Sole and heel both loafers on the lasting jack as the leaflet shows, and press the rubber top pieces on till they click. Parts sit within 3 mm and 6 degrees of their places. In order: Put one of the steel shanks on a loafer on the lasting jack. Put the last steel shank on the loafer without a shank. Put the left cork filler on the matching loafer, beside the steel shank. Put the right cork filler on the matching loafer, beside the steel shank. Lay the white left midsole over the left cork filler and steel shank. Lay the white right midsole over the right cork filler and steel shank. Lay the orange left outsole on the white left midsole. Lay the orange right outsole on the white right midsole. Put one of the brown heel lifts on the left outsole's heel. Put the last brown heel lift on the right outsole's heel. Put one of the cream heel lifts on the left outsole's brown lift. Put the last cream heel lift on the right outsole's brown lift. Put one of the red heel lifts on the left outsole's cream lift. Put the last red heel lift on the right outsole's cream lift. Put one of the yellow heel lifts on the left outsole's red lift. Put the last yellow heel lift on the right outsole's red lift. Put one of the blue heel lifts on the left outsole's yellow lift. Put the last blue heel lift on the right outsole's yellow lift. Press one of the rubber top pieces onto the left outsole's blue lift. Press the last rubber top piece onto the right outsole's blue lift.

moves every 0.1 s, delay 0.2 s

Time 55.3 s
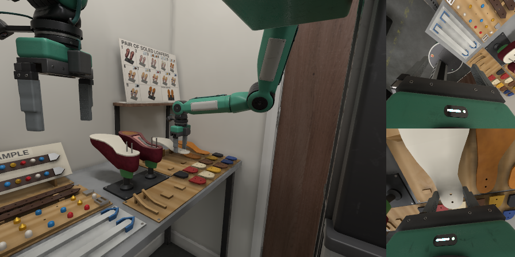C509 R485566476500600500555500584060e567498435 L442515331501600500507500600110e406456245

R490454480
R486458475
R482465468
R479478462
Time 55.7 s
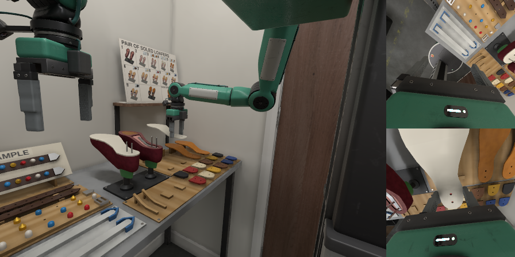C509 R480546467500600500555500584060e566498435 L442515331501600500507500600110e406456245

R477489457
R475498455
R475504456
R478506460
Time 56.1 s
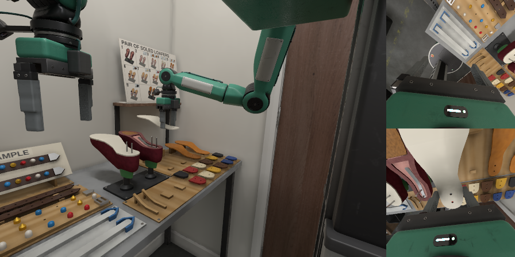C509 R471537453500600500555500584060e560500432 L442516331501600500507500600110e406456245

R482505467
R488504476
R493503486
R497502494
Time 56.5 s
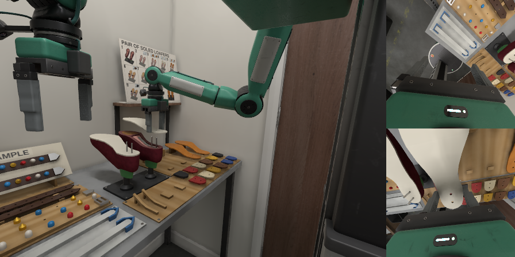C509 R460539435500600500555500584060e550504423 L442516331501600500507500600110e406456245

hold
R501500499
hold
hold
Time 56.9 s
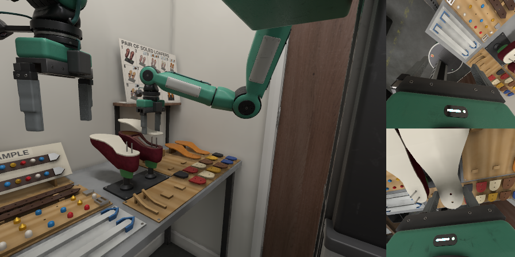C509 R459539432500600499555501584060e549504422 L442516331501600500507500600110e406456245

hold
R501505500
R501509500
R501509499
R501506499
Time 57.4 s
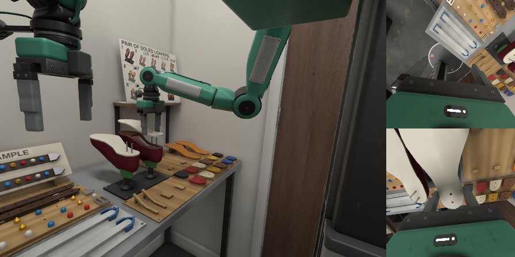C509 R459541432500600499555500584060e549504422 L442516331501600500507500600110e406456245

R501506500
R501506500
hold
hold
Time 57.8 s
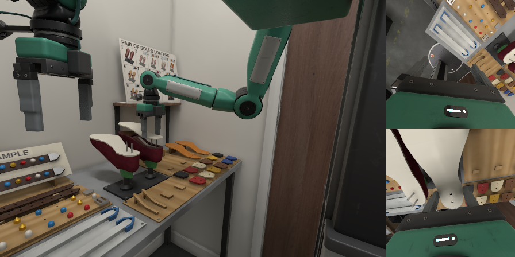C509 R459544432500600499555501584060e549505421 L442516331501600500507500600110e406456245

hold
R500509500
R500517500
R501520500
R501519500500500500510
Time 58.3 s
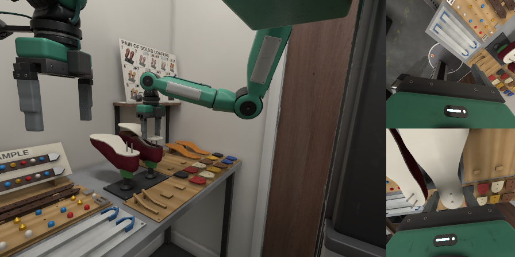C509 R459546432500600499555501584060e549505421 L442515331501600500507500600110e406456245

R501512500
hold
hold
hold
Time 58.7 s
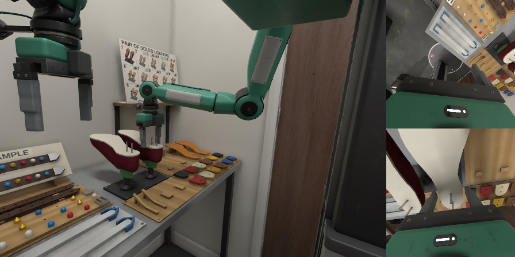C509 R458553432500600499555501584070e550505420 L442516331501600500507500600110e406456245

hold
R501484500
R503467501
R507461510
R513465520
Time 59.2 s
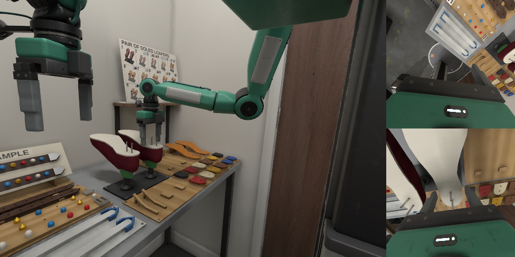C509 R459546433500600499555501584070e550505421 L442516331501600500507500600110e406456245

R521477533
R527491543
R529503546
R529509546
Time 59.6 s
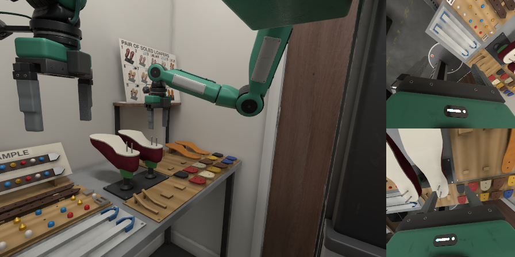C509 R467535446500600499555501584070e556502429 L442516331501600500507500600110e406456245

R528515545
R527520544
R526523543
R526524542
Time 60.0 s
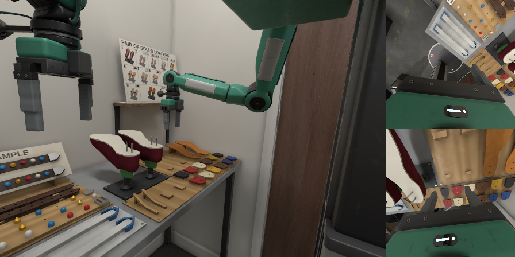C509 R480541466500600499555501584070e566498436 L442515331501600500507500600110e406456245

R526525541
R526525541
R526525541
R525525542501500501500
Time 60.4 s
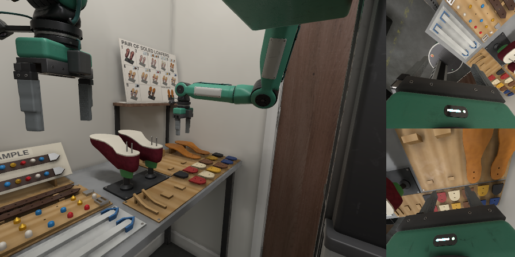C509 R491553484500600499555501584070e572494440 L442515331501600500507500600110e406456245

R525524542
R525525541
R526525541
R525524540
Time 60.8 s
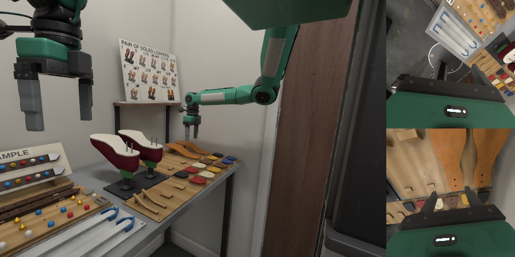C509 R503564503500600499555501584070e573491445 L442515331501600500507500600110e406456245

R523522537
R520519532
R514514522
R508508513
